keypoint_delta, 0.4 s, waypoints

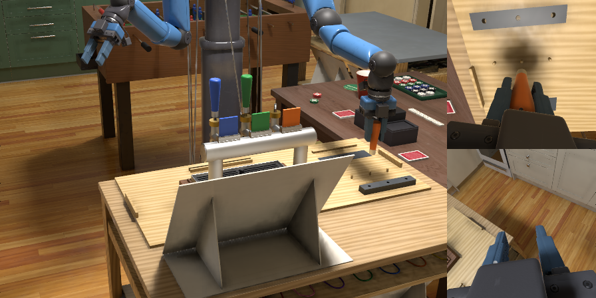R -387 496 1749, -33 64 -69, -90 0 43, 42. L 456 700 1656, 0 100 0, -99 0 -12, 29. Base. Camera 838, 0 41 91, 100 -1 0

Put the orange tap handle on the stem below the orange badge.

R500500500500499500500499500 L442447480533501496470501505 B500500500
